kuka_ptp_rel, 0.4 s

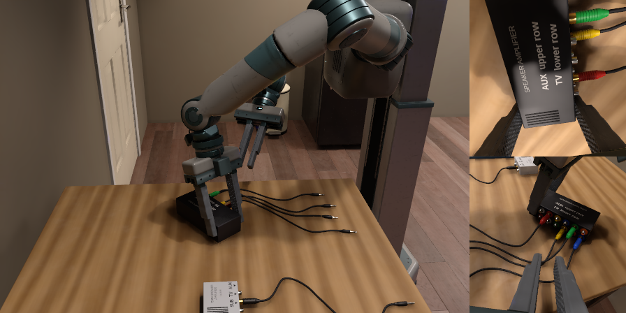R joints 52 -12 -73 104 -155 78 35, 471 359 82, 37 67 -64, 87 -49 0, 19. L joints -56 131 21 94 -76 65 -28, 545 554 33, -17 25 -95, -82 -57 0, 70. Torso joints 637. Camera 632 1384 632, -11 -88 -46, -99 13 0

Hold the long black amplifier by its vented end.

L: PTP_REL {A1 2.05, A2 0.67, A3 -1.41, A4 6.51, A5 3.78, A6 -0.54, A7 19.06}
L: GRIP(59.7)
